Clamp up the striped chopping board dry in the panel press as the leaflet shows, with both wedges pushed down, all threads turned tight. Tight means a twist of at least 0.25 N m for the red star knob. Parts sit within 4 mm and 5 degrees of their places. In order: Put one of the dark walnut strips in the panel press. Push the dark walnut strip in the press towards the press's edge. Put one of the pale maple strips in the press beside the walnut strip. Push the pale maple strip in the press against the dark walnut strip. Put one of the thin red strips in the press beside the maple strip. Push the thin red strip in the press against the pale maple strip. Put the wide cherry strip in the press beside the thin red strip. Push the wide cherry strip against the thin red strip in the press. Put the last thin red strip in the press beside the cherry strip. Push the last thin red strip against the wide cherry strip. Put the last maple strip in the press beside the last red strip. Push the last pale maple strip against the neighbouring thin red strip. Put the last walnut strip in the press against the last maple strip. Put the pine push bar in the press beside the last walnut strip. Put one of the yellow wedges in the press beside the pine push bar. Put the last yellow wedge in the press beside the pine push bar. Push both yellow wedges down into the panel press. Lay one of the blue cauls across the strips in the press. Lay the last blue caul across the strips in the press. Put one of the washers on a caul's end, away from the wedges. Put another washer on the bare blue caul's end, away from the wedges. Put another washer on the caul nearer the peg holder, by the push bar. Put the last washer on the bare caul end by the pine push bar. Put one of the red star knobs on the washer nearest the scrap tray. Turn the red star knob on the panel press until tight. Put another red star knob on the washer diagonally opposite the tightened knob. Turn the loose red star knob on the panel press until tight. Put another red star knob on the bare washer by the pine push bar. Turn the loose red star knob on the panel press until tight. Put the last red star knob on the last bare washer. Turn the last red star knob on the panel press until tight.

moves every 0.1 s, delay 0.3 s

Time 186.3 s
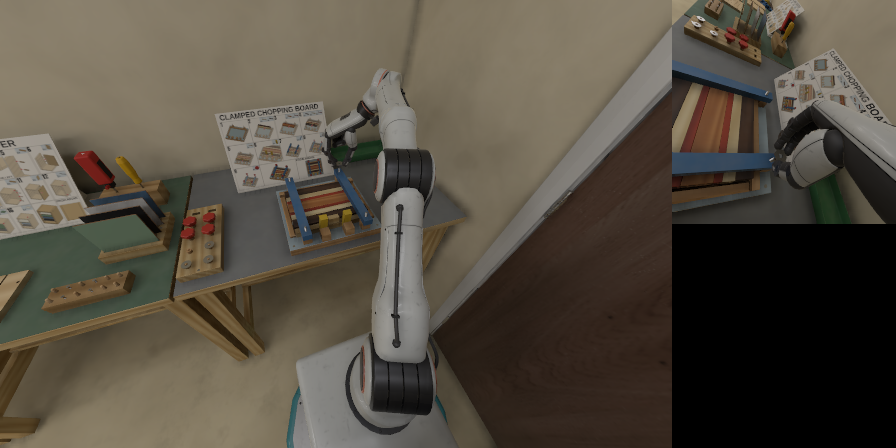C546 R499617442499600500402499519019t520547676i533587678m509586677r486561579l469559572e528562338 E481547

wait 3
R501505500498500501500t502507498m499497499
R501510500497500501500
R501511500497500501500
R501507499
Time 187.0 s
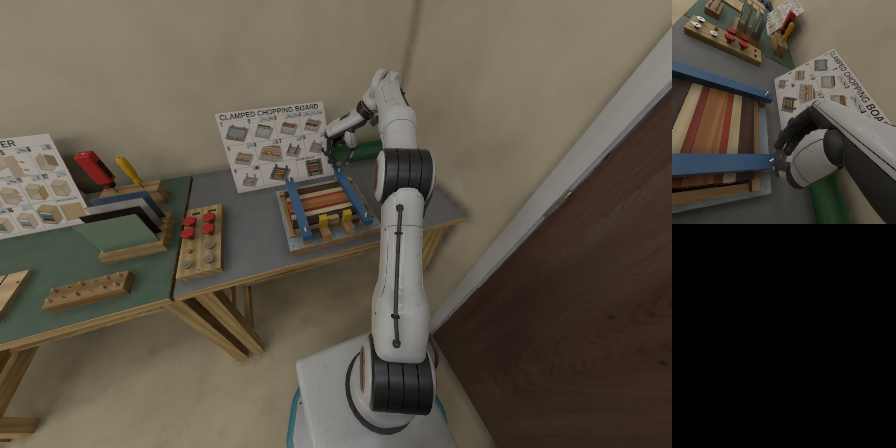C546 R499617442499600500402499519019t521547676i533587678m509586677r486561579l469559572e528561338 E481547

R501505499
R500504499
hold
hold
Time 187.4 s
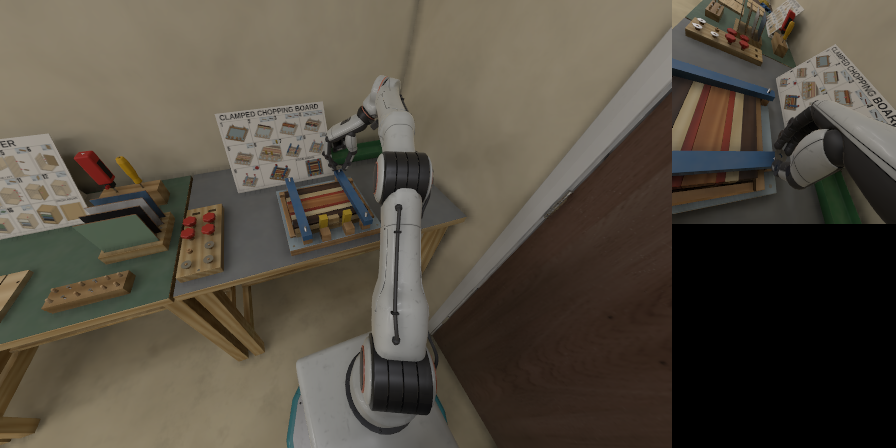C546 R500622442498600496402499519018t522547676i533587678m508586677r486561579l469559572e529564341 E481547

hold
R500501499
R500503499t500505499i500497499m500498500
Rt500502500i500499500m500499500
Rt500499500i500501500m500501500
